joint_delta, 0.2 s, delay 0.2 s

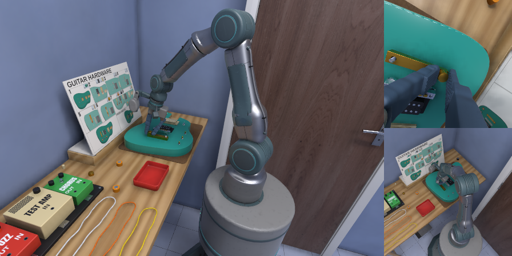R joints 17 16 120 14 33 48, 510 -113 70, 23 6 -97, 94 24 24, 18. Torso joints 98. Base. Camera 58 655 575, 26 -84 -47, -94 -34 9

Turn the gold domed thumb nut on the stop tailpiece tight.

R485492510437476713482 B500500500
